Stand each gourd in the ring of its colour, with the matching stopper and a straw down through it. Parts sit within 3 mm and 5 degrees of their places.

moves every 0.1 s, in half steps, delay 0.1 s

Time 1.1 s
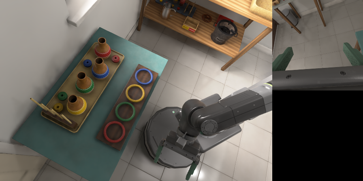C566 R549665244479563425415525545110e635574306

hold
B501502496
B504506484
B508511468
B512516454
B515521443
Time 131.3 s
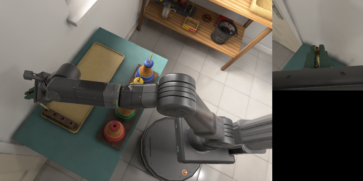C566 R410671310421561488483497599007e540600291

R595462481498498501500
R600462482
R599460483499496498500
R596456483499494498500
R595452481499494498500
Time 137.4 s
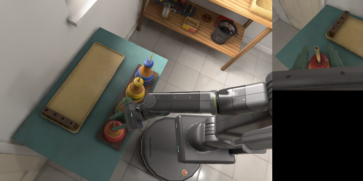C566 R493685288423561480475500597044e593574285

R507494503
R517482503
R529466506
R541450510
R547444511
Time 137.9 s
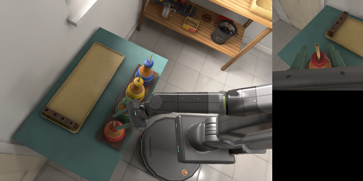C566 R500677290423561480475500597044e604573283

R544446510
R534456510
R526468509
R515482504
R506492501
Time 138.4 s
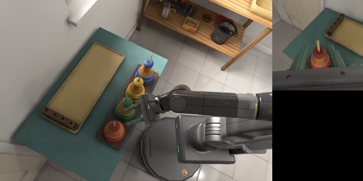C566 R507668292423561480475500597044e621573280

R500498500
hold
hold
hold
hold
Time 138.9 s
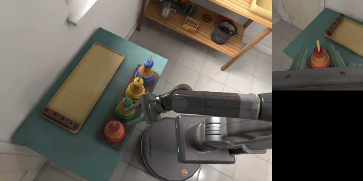C566 R507668292423561480475500597044e622573280

hold
hold
hold
hold
hold
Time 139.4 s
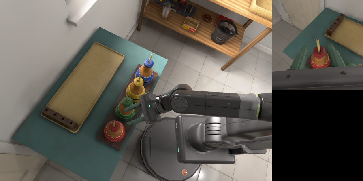C566 R507668292423561480475500597044e622573280

done
